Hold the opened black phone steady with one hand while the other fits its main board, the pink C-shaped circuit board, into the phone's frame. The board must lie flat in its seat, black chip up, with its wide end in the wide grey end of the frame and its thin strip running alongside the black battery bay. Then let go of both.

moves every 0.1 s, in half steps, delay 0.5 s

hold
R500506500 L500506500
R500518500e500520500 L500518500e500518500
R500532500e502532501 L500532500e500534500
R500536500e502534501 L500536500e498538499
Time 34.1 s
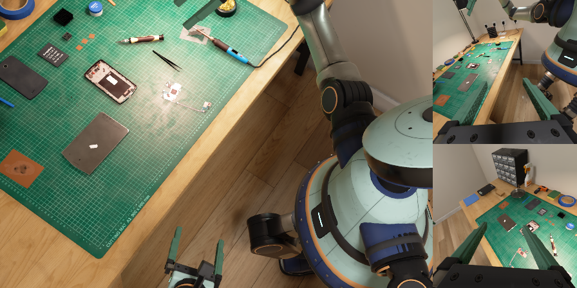C562 R505775474429560463477529593080e586798509 L520807357516547587596514475080e567815280

R500526500e502524501 L500524500e500528500
Re502510501 L500512500
L500502500
hold
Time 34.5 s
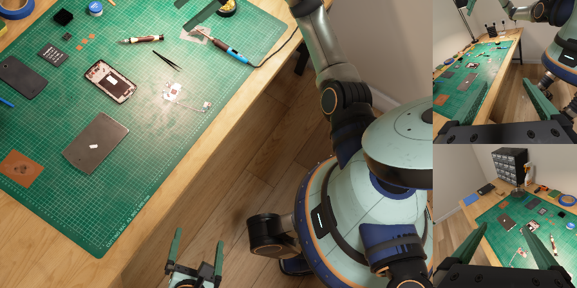C562 R505778474429560463477529593080e586800509 L520810357516547587596514475080e567817280

hold
R501520503503506499500
R503542503506512500495
R503566505508516501500
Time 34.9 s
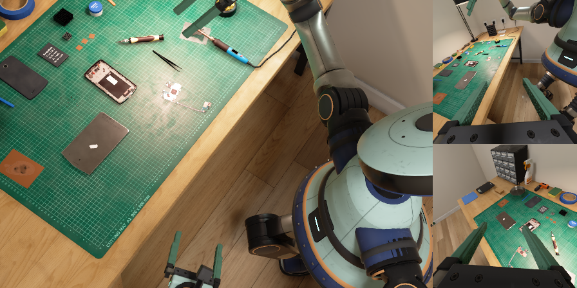C562 R505782474429560463477529593080e587805509 L520814357516547587596514475080e567822280

R504582508509518499500
R504594508509520497500
R504598508511520497500
R504600508511520497500
R504602508511520497500
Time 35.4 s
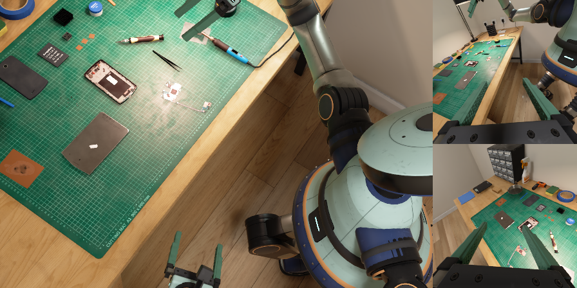C562 R506787475427561468481527594076e585810508 L520814357516547587596514475080e567822280

R502602507511520497500
R501602509511520497500
R499598508511520499500
R497598508509520499500
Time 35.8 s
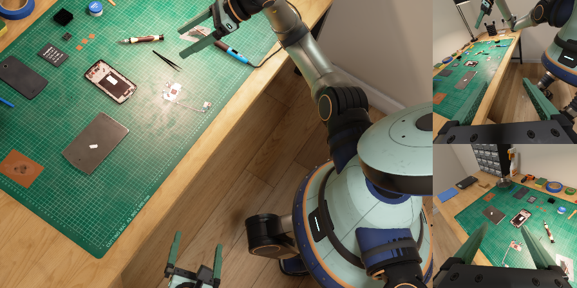C562 R507806476424563483495520598075e584830504 L520814357516547587596514475080e567822280

R496592507509520497500
R496582507511520499500
R494568506509516499500
R494556504507514498500
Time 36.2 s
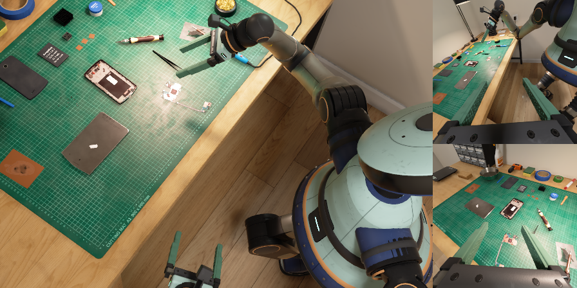C562 R507829478424565500510512599075e592847497 L520814357516547587596514475080e567822280

R492542504506510500500
R495530503504506501500
R497516503
hold
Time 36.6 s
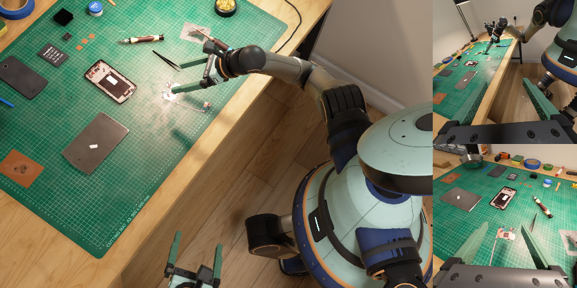C562 R507849479426565517525504597075e602856490 L520814357516547587596514475080e567822280

R500500500
hold
hold
R501508498499500497500
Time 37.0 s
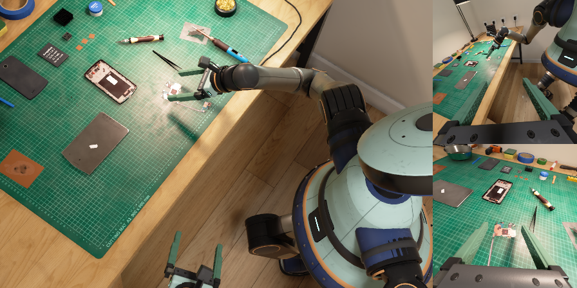C562 R505859480427564525532500595075e605858488 L520814357516547587596514475080e567822280

R503514497
R503510499
hold
hold
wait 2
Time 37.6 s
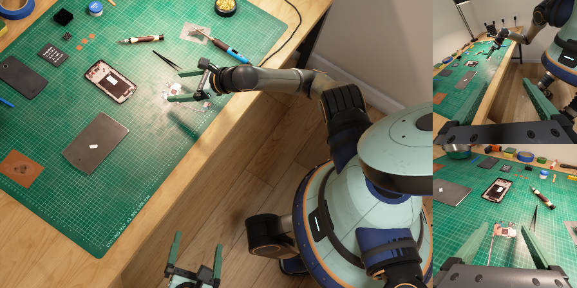C562 R505860480428565525533500595075e605859487 L520814357516547587596514475080e567822280

R498502499
R495506503
R492506504
R492506504
R492506504
R494508504
R495506503501500503500
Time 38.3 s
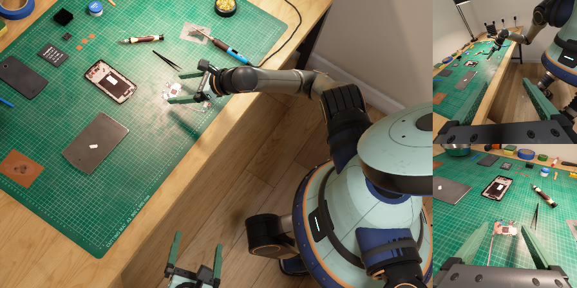C562 R505861480428565525533500595075e606859487 L520814357516547587596514475080e567822280

R495506503
R495508503
R497510501
R500510500
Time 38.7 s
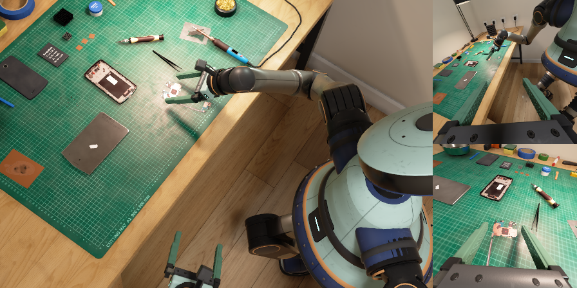C562 R504863480428565525533500595075e605859487 L520814357516547587596514475080e567822280

hold
R500504500
R500504500
R500504500
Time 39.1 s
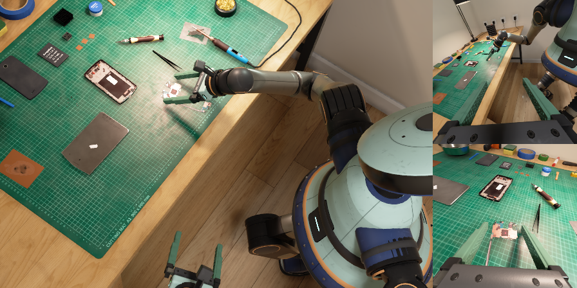C562 R503864481427564525533500595075e606860486 L520814357516547587596514475080e567822280

R500504500
hold
R500500500
hold
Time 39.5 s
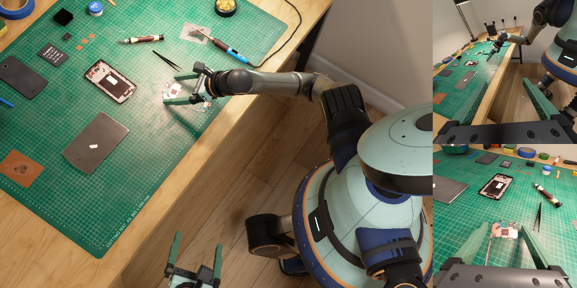C562 R503866481427564525533500595075e607860486 L520814357516547587596514475080e567822280

hold
hold
hold
hold
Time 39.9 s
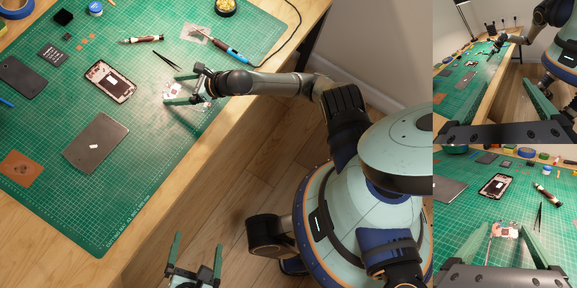C562 R503866481427564525533500595075e607860485 L520814357516547587596514475080e567822280

R502500501
R502500501500500500481
hold
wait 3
R500496500 L496506505500496500500
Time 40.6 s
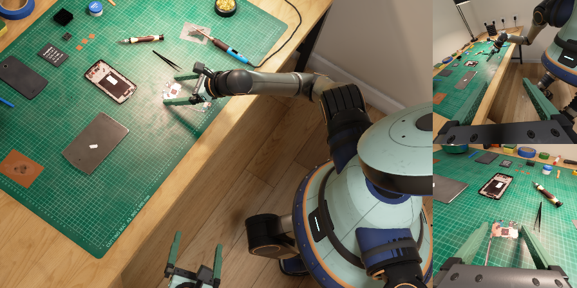C562 R503866481427564525533500595075e607860486 L520814357516547587596514475080e567822280

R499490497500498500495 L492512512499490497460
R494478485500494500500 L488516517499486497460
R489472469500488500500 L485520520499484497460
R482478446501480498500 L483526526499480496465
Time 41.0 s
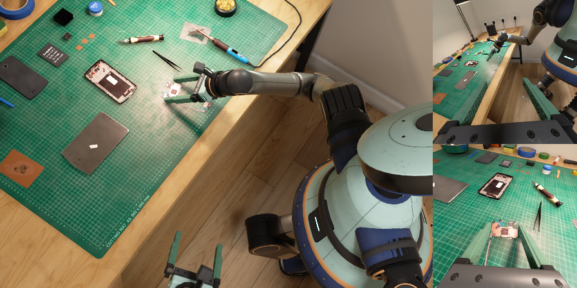C562 R503866481427564525533500595060e607860486 L520814357516547587596514475080e567822280

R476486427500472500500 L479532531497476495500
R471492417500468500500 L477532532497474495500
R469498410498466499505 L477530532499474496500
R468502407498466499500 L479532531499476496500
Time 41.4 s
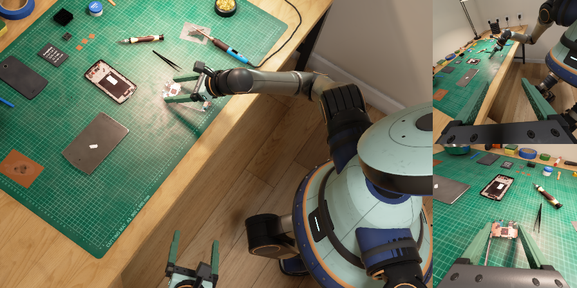C562 R502864480427564524531500595060e605859486 L519816359511547588597513481069e568824280

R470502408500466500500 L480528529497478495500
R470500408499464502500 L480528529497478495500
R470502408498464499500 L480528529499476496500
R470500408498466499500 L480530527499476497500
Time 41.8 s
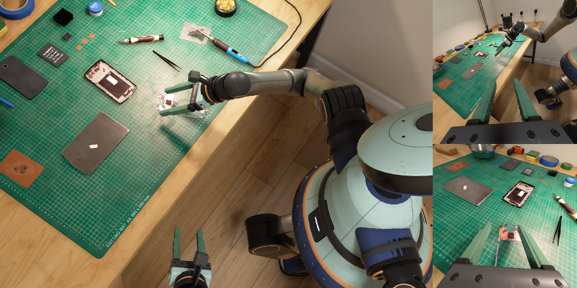C562 R497860465424564510512499599061e598857488 L514823366497549587600509498034e569827280

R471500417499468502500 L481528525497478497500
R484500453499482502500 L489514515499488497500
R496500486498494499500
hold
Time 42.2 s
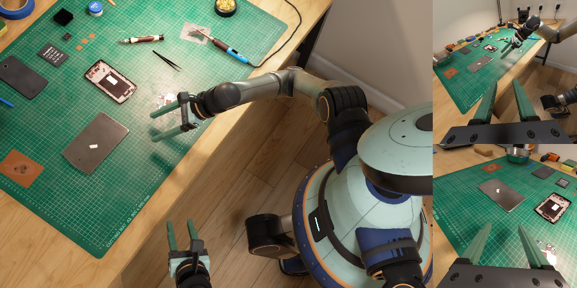C562 R491861445424564490487499599058e587856487 L510829372484550585599505515034e570830281

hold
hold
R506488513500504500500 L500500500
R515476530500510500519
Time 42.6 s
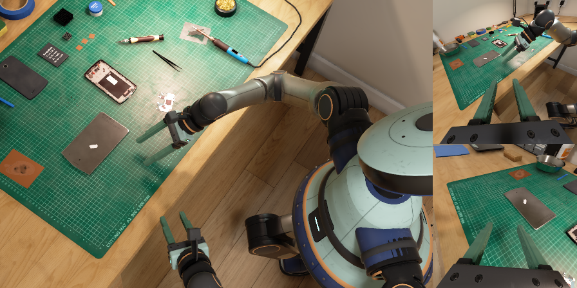C562 R485861428428564475466499594056e578856483 L506834378473552581596503529034e569831283

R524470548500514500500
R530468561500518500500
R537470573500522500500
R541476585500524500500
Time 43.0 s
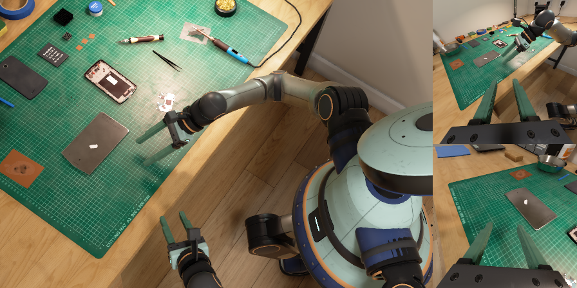C562 R485861429428564474466500594056e578856483 L506834377473551581596503529034e569831283

R540488589500524500500
R538498588503526499500
R532512580501526498500
R525524571500526500500
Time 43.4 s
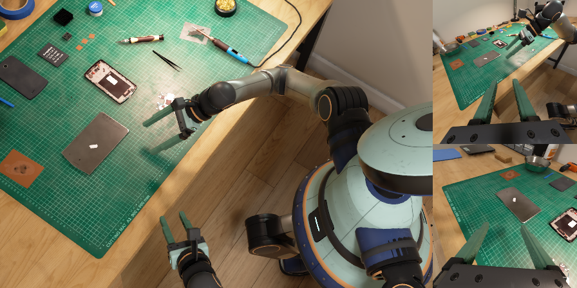C562 R490854438426564481476500597075e582854488 L506834377473551582596503529034e569831283

R516532554502524501500
R508534534502520501500
R498532518500512500500
R497526509500508500500
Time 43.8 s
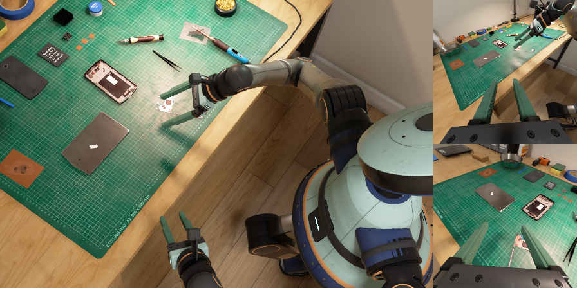C562 R499851457424564495494500600075e594852493 L506834377473551582596503529034e569831283

R497516503
hold
hold
hold
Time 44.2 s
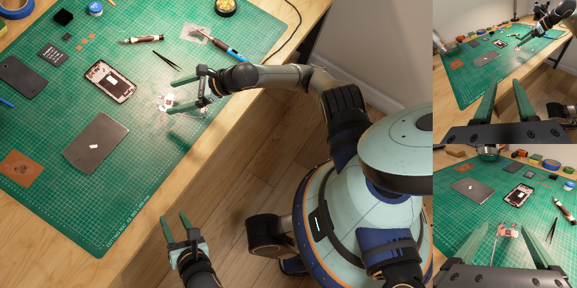C562 R503857469424564508511500599075e603856490 L506834377473551582596503529034e569831283

hold
hold
R495504503
R492508504
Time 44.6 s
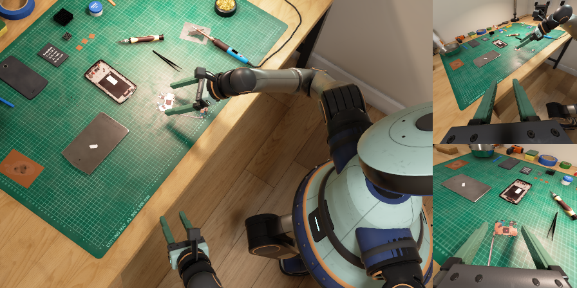C562 R502861470424564511514500599075e605858488 L506834377473551581596503529034e569831283

R492508504501502498500
R493508502
R493508502
R494508504
R495508503
R497508501
R497508501
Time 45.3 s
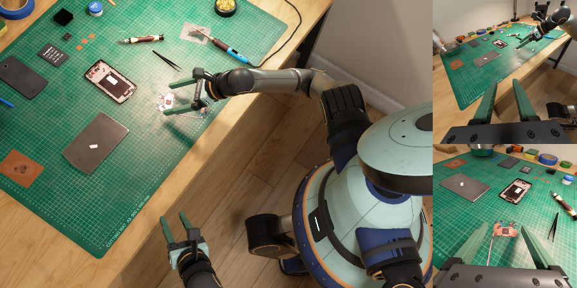C562 R501862471424564512515500599075e604858488 L506834377473551581596503529034e569831283

R499510502
R500508500
hold
R500502500
